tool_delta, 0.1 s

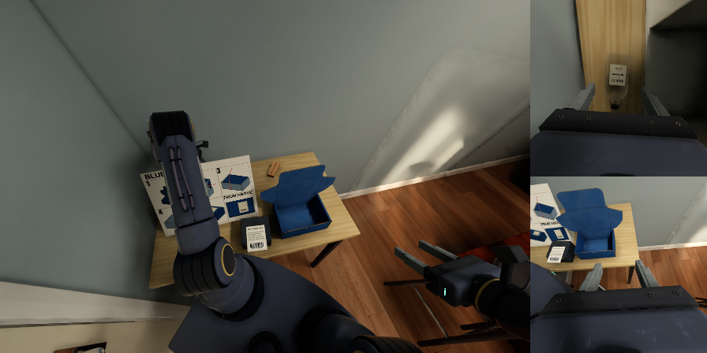R 359 448 126, -18 65 74, 97 1 24, 60. L -307 686 583, 26 97 3, 12 0 -99, 84. Base. Camera 784, 0 78 62, 100 0 0

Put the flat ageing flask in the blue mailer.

R500500500500500500500 L500500507 B500500500
